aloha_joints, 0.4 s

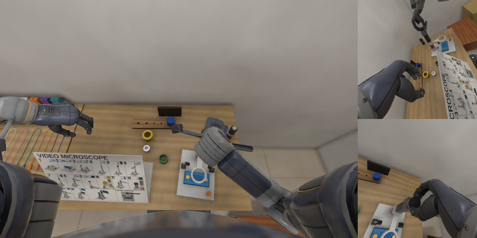R joints 67 15 -118 128 -24 -107 66, 338 -103 303, 2 1 -100, 93 -37 1, 30, tips 15 24 124, 24 68 125, 6 69 125, -10 42 59, -21 40 54. L joints 95 45 -64 108 87 -108 -62, 324 332 371, 0 0 -100, -36 93 0, 34, tips 15 -22 124, 24 -71 126, 6 -71 125, -10 -40 66, -21 -39 60. Torso joints 830. Base. Head 0 60. Camera 100 1 854, 49 0 -87, 0 -100 0
[1.653, 0.790, -1.115, 1.885, 1.510, -1.882, -1.083, 0.35, 0.015, -0.022, 0.124, 0.024, -0.071, 0.126, 0.006, -0.071, 0.125, -0.010, -0.040, 0.066, -0.021, -0.039, 0.060, 1.168, 0.269, -2.058, 2.233, -0.412, -1.870, 1.145, 0.31, 0.015, 0.024, 0.124, 0.024, 0.068, 0.125, 0.006, 0.069, 0.125, -0.010, 0.042, 0.059, -0.021, 0.040, 0.054, 0.830, 0.000, 0.000, 0.000, 0.000, 1.052]

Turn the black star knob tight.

[1.652, 0.790, -1.115, 1.885, 1.511, -1.882, -1.082, 0.35, 0.014, -0.022, 0.125, 0.024, -0.071, 0.126, 0.006, -0.072, 0.125, -0.010, -0.040, 0.066, -0.021, -0.039, 0.060, 1.132, 0.165, -2.015, 2.190, -0.534, -1.933, 1.163, 0.38, 0.015, 0.020, 0.124, 0.024, 0.072, 0.125, 0.006, 0.072, 0.125, -0.010, 0.042, 0.059, -0.021, 0.041, 0.053, 0.830, 0.000, 0.000, 0.000, 0.002, 1.051]
